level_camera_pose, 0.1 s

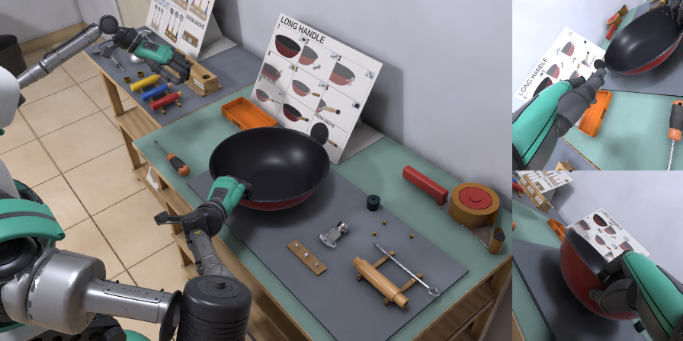R -121 857 825, 27 83 50, 21 -55 81, 0, tips 16 44 123, 20 56 125, 2 52 124, -12 50 119, -27 59 108. L -301 743 1167, 15 99 -1, -98 15 14, 0, tips 65 -95 80, 23 -80 105, 5 -84 111, -13 -79 106, -32 -68 91. Base. Camera 952, -5 68 73, 100 8 0
R470714456527583550521445581000t500500500i500500500m500500500r500500500l500500500 L425686542515599499402515514000t500500500i500500500m500500500r500500500l500500500 B500500500

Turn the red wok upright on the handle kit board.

R470716455526582551517444581000t501538476i500473486m504488493r501495497 Li500501500m500499500
